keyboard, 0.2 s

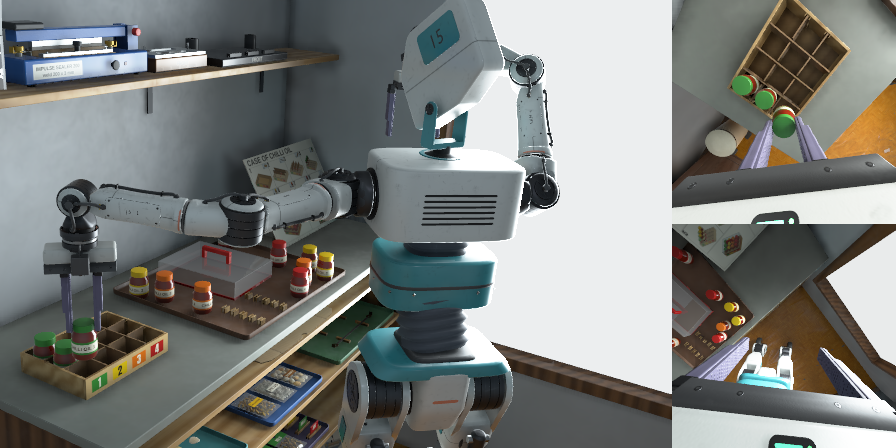R 244 401 1963, 0 100 0, 97 0 24, 128. L -444 686 1261, 0 100 0, 96 0 29, 40. Base. Camera 1679, 3 33 94, 100 -8 0

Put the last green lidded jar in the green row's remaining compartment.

L> d1 f27 x40
